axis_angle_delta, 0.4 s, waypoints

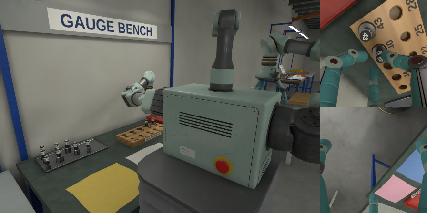R 453 -21 1181, 0 0 -100, 0 100 0, 142, tips 0 -82 147, 71 41 147, -71 41 147. L 423 671 991, 0 0 -100, -2 -100 0, 26, tips 0 23 145, 17 -10 145, -17 -10 145. Base. Camera -482 -213 1372, 73 63 -26, 65 -76 0

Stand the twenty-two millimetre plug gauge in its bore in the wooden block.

right position: -0.1 0.0 0.0
left position: -16.4 0.5 0.4; rotation: -0.11 -0.01 -0.99 5.0; gripper: 3.4; thumb: 0.0 0.3 0.1; index: 0.4 -0.3 0.2; middle: -0.5 -0.3 0.2
base: 0.0 0.0 0.0
